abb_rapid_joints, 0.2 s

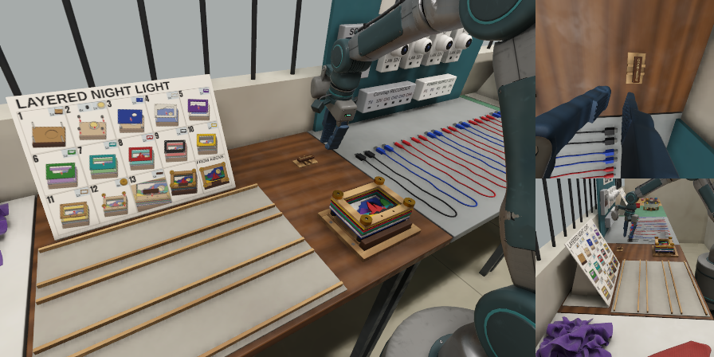R joints -4 29 92 -1 49 91, 648 38 92, 18 0 -98, 98 6 18, 23. Torso joints 30. Base. Camera -65 399 503, 78 -21 -59, -22 -97 5
MoveAbsJ [-3.7,28.6,91.7,-0.6,49.4,90.8], vmax, fine, tool0;
g_MoveTo 23.4;
Set_torso [29.6];
Set_base [0.0,0.0,0.0];

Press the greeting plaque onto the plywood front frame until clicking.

MoveAbsJ [-3.8,33.9,84.9,2.4,49.8,78.5], vmax, fine, tool0;
Set_base [-0.2,-0.1,0.0];
